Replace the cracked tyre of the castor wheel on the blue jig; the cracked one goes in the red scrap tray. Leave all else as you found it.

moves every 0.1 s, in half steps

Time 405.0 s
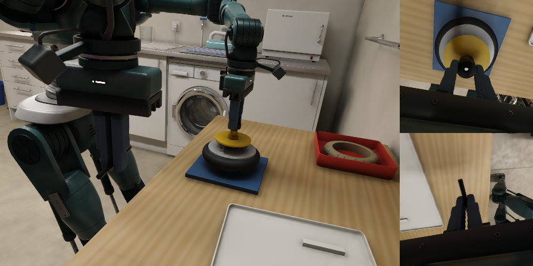C523 R477549334500600500402500519006e403486320 L527564417500600501453501412029e517495489

L500500500498598500500
L500500500498578500500
L500500500498552500500
L500500500498524502500
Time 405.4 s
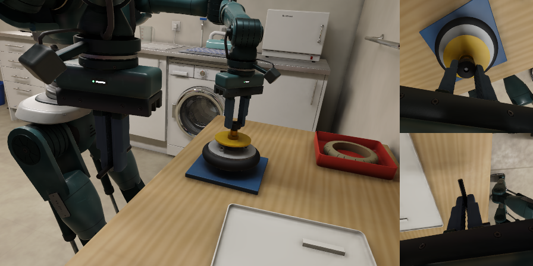C523 R477549334500600500402500519006e403486320 L527564417501600501412501453029e517495489

hold
hold
L500500500498500502510
L500500500498494502509
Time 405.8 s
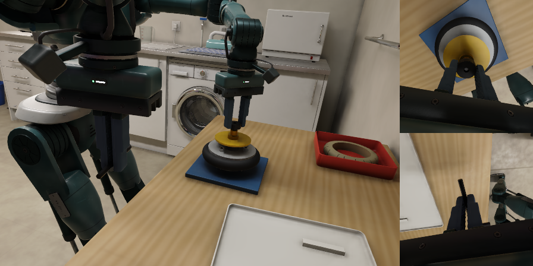C523 R477549334500600500402500519006e403486320 L527564417500600501410501455035e517495489

L500500500498474502500e500494504
L500500500500448500500
L500500502500422500500
L500500500500402500500
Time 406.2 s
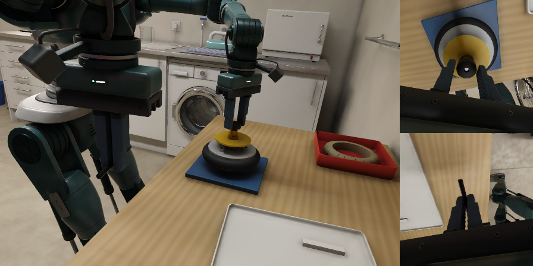C523 R477549334500600500402500519006e403485320 L527564417500600500433500426038e517495490

L500500500500392502500
L500500500500390502500
L500500500502390500500
L500500500502390500500
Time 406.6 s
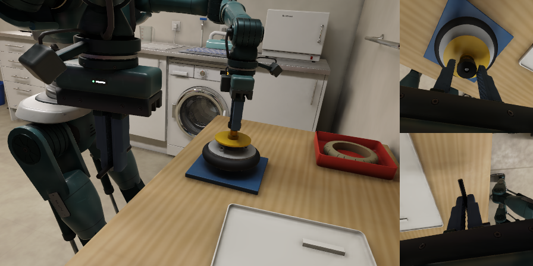C523 R477549334500600500402500519006e403485320 L527564417500600500498500400038e517495490

L500500500500392500500
L500500500500392502500
L500500500500390502500
L500500500500390500500
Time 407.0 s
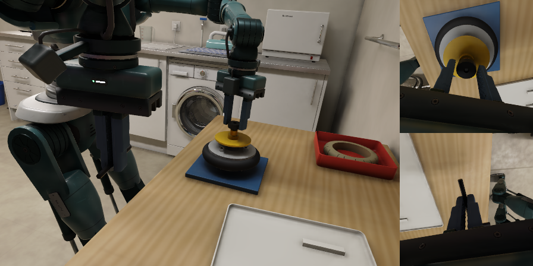C523 R477549334500600500402500519006e403485320 L527564417500600500572500431038e517495490

L500500500500392500500e501490496
Re500504500 L500500500500390500500
L498500498502390502500
L500500498500390502500
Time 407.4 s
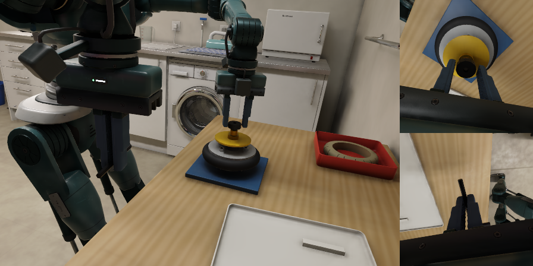C523 R477549334500600500402500519006e403486320 L527564417500600500599500517038e517492489

L500502500500392500500
L500498500500390500500
L500500500500390502500
L500500500502390502500
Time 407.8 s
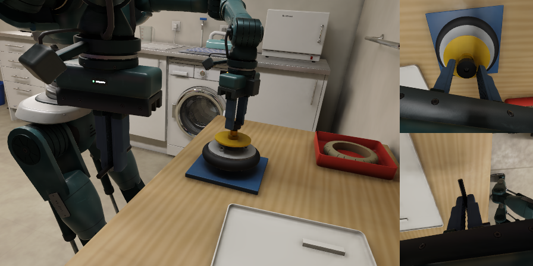C523 R477549334500600500402500519006e403486320 L527564417500600500554500584038e517492489

L500500500502390500500
L500500500500390500500
L500500502500392500500
L502500502502394502500
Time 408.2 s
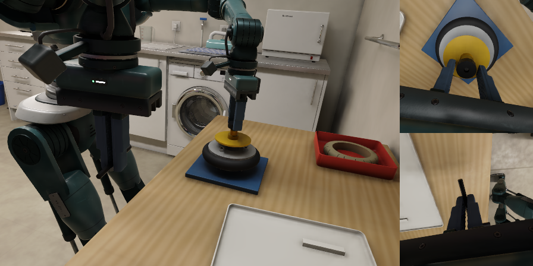C523 R477549334500600500402500519006e403486320 L527564417500600500475500597038e517491489

L500500500500412502500
L500500500500434500462
L500500500500464500500
L500500498500488500500
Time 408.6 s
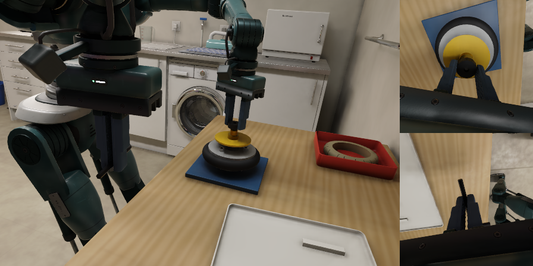C523 R477549334500600500402500519006e403486320 L527564417500600500431500572031e517491489

hold
L500500498500506500500
L500500498500526500500
L500500498500552500500
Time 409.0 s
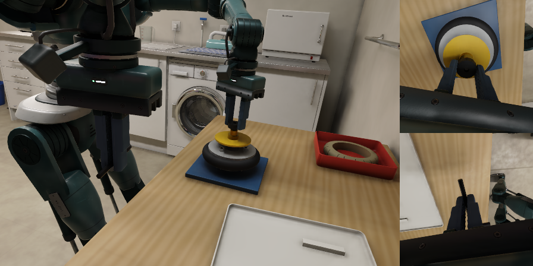C523 R477549334500600500402500519006e403486320 L527564417500600500436500577030e517491489

L500500498500580500500
L500500498500600500500
L498500498500608500500
L498500500500610500500
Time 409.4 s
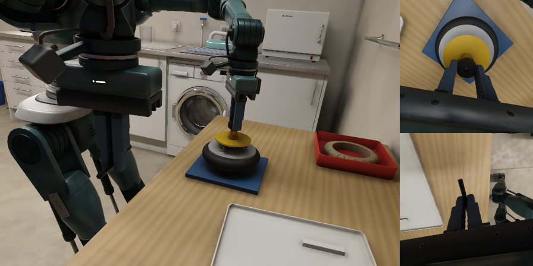C523 R477549334500600500402500519006e403486320 L527564417500600500500500600030e517492489

L498500500498610500500
L498500500498610498500
L498500500498610498500
L498500500498610500500
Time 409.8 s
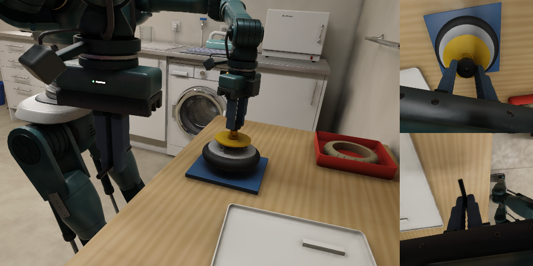C523 R477549334500600500402500519006e403486320 L527564416501600500574500567030e517493489

L498500502500610500500
L498500502498610500500
L498500502498610500500
L498500502500610500500
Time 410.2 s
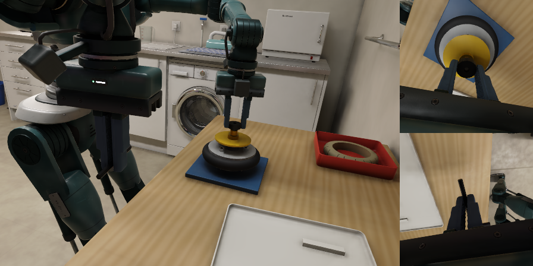C523 R477549334500600500402500519006e403486320 L527564416500600500600500490030e517494489

L500500502500608500500
L500500504500608500500
L500500504500610500500
L500500504500610500500
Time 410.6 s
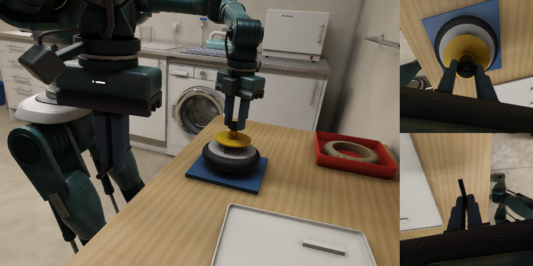C523 R477549334500600500402500519006e403486320 L527564417500600500561500420030e517494489

L502500502498610498500
L502500502498608498500
L502500502498608498500
L502500502498610498500
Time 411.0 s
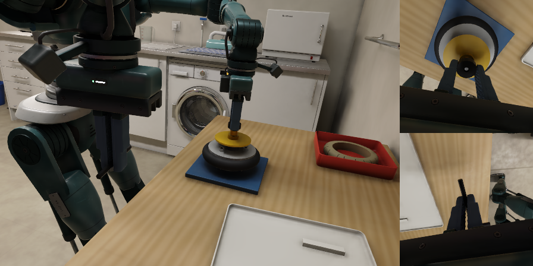C523 R477549334500600500402500519006e403486320 L527564417500600501483501401030e517495489

L502500502498610498500
L502500500498606498500
L502500500498590500500
L502500500498566500500
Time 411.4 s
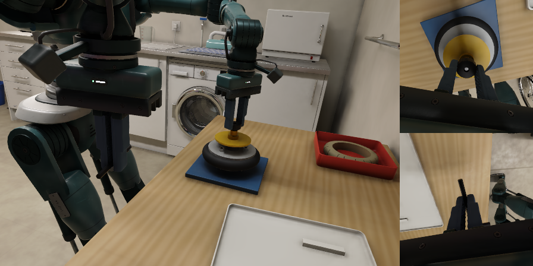C523 R477549334500600500402500519006e403486320 L527564417500600501419501441030e517495489

L502500500498536500500
L502500500498512500500
hold
hold
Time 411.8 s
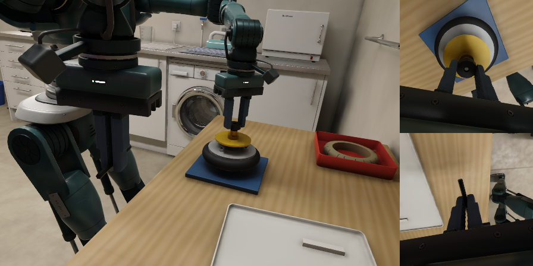C523 R477549334500600500402500519006e403486320 L527564417500600501411501455030e517495489

L502500500498500500510
L502500500498500500507
hold
hold
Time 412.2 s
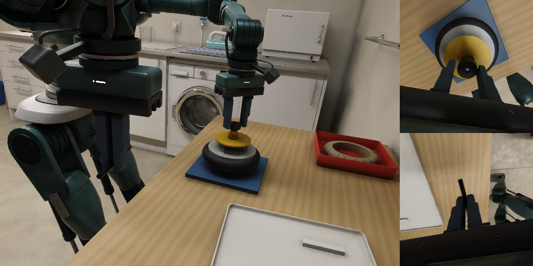C523 R477549334500600500402500519006e403486320 L527564417500600500410500455037e517495490

L498500498500486502500
L498500498500462502500
L500500500500434500500
L500500500500408500500
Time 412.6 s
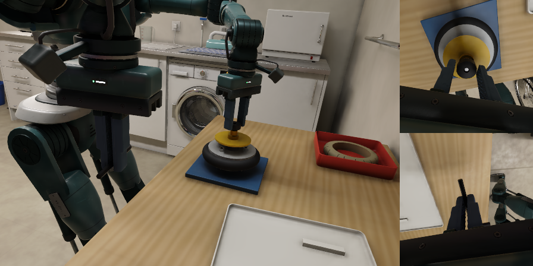C523 R477549334500600500402500519006e403486320 L527564417500600500433500426037e517496490

L500500500500396500500
L500500500500392500500e500494500
L500500500502390502500
L498500500500390502500
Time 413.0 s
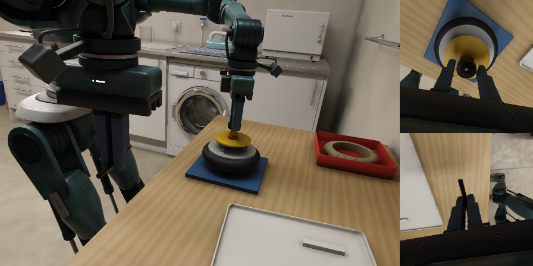C523 R477549334500600500402500519006e403485320 L527564417500600500508500400037e517495489

L498500500500390500500
L500498500500390500500
L500500500500390502500
L500500500500390502500e500494500
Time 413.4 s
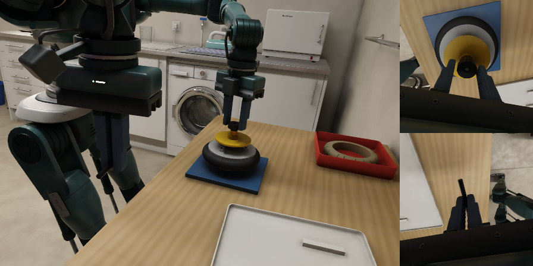C523 R477549334500600500402500519006e403485320 L527564417500600500572500431037e517495490

Re498506500 L500500500502392500500
L500500498502392500500
L500500498500390502500
L502498500500390500500e500488500
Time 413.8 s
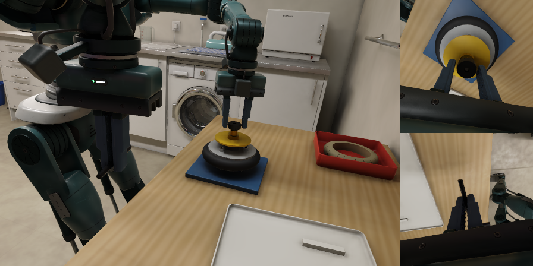C523 R477549334500600500402500519006e403486320 L527564417500600500598500517037e517494489

L500502502500390500500
L500500500500392500500
L500500500502392502500
L500500500502392502500
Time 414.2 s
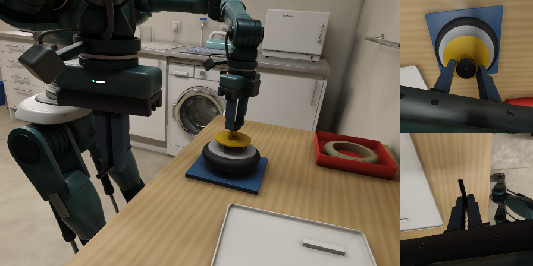C523 R477549334500600500402500519006e403486320 L527564417500600500555500584037e517493489

L500500500500390500500
L500500500500390500500
L500500500500390502500
L500500500500390502500
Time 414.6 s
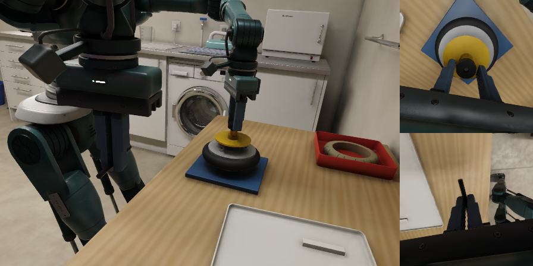C523 R477549334500600500402500519006e403486320 L527564417500600500475500597037e517493489

L500500500502402500500
L500500500502422500500
L500500500500448500463
hold
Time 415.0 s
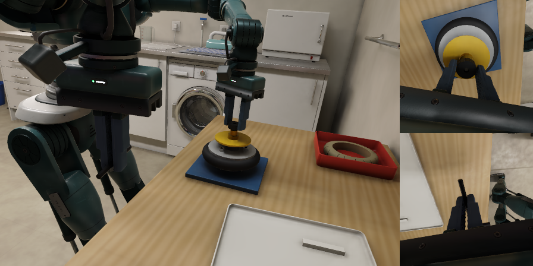C523 R477549334500600500402500519006e403486320 L527564417500600500431500572031e517492489

L500500500500496500500
hold
L500500500500514500500
L500500500500540500500
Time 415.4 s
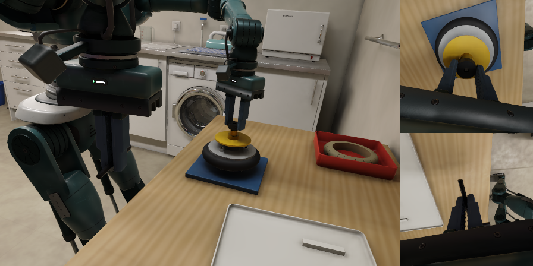C523 R477549334500600500402500519006e403486320 L527564417500600500437500577030e517492489

L500500500500570500500
L500500500500598500500
L500500500500612500500
L500500500498616498500
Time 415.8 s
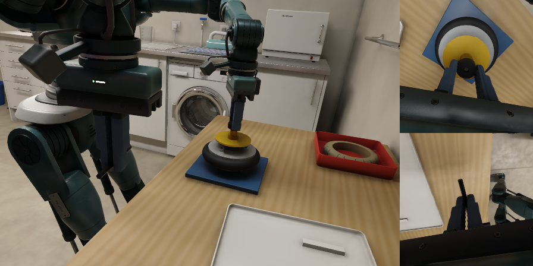C523 R477549334500600500402500519006e403486320 L527564417500600500506500600030e517493489

L500500500498618498500
L500500500498618500500
L500500500498618500500
L500500500498618500500
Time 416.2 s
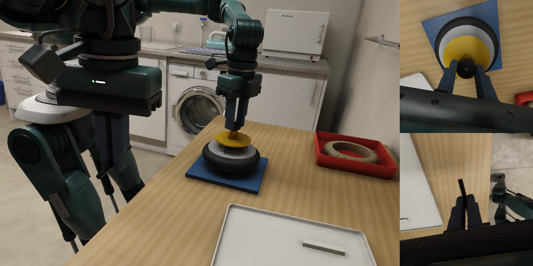C523 R477549334500600500402500519006e403486320 L527564417500600501581500558030e517494489

L498500500498618500500
L498500500498618500500
L498500500498618500500
L498500500498618500500
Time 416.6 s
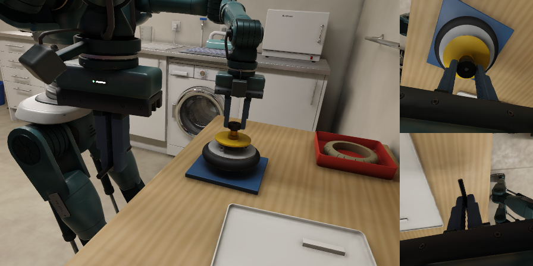C523 R477549334500600500402500519006e403486320 L527564417500600500596500473030e517495489

L500500502498616500500
L500500502498616500500
L500500502498618500500
L500500502498618498500e502494498
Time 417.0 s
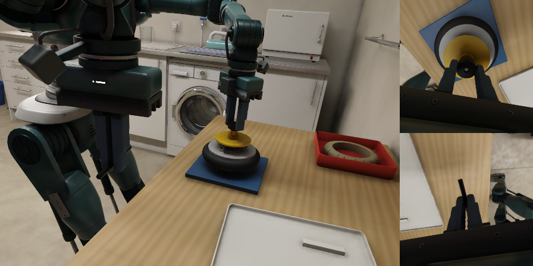C523 R477549334500600500402500519006e403486320 L527564417500600500541500409030e517495489

Re500500500 L500500502498618498500
L500500502498618498500
L500500502498606498500
L500500502498584500500
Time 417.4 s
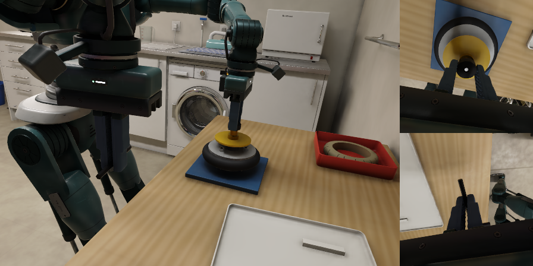C523 R477549334500600500402500519006e403486320 L527564417500600500461500408030e517494489

L500500500498568500500
L500500500498562500500
L500500500498558500500
L500500500498552500500
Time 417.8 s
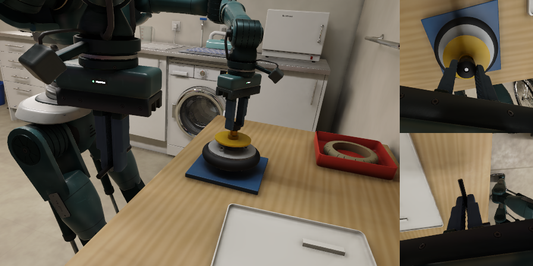C523 R477549334500600500402500519006e403486320 L527564417500600500425500434030e517494489

L500500500498546500500
L500500500498540500500
L500500500500530500500
L500500500500516500500
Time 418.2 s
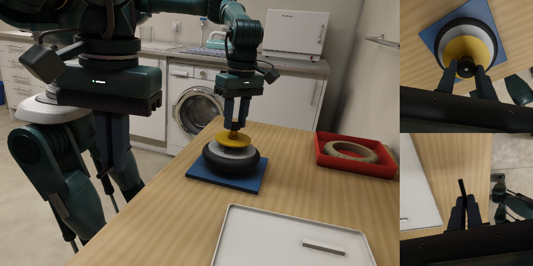C523 R477549334500600500402500519006e403486320 L527564417500600500412500452031e517495490

hold
hold
L500500500500502500510
L500500500500502500509
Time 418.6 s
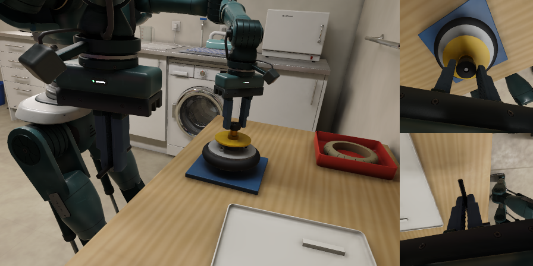C523 R477549334500600500402500519006e403486320 L527564417500600500411500454040e517495489

hold
hold
L500496500
L500478502
L500458504500498500500
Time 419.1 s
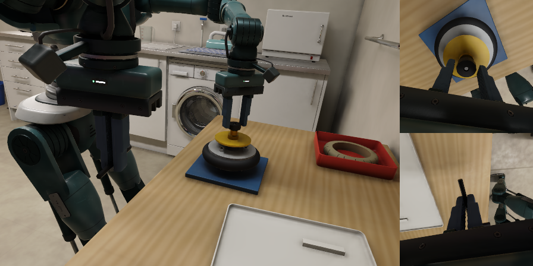C523 R477549334500600500402500519006e403486320 L527562417500600500411500455040e517494490

L505440522500490500500
L508432545500478500500
L511448575500464502500
L516466597500452502500
